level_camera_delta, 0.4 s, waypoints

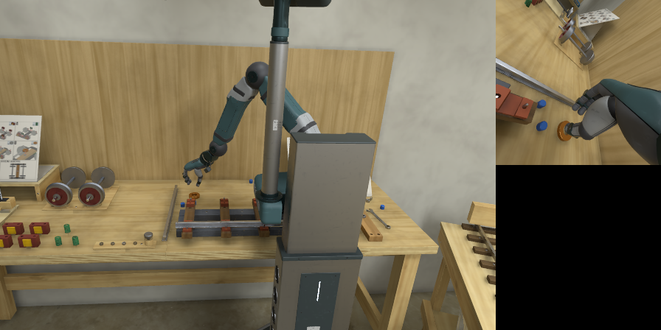R -221 676 1460, -2 98 21, -94 -9 33, 28, tips 15 25 124, 21 67 126, 4 68 126. Base. Camera 781, 1 37 93, 100 -4 0

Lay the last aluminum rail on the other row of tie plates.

R441511439510469491489t501509498i500494498m500496499
